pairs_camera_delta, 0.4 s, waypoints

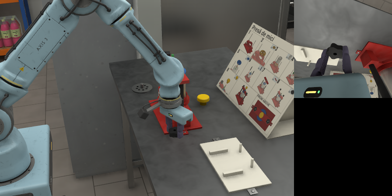R 74 95 1179, 5 88 48, -64 -34 69, 36. Base. Camera 736, -5 -88 -47

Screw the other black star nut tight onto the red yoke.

position x=+2 y=-68 z=+4 rotation rx=-2.0 ry=-31.4 rz=-17.1 grip=-36
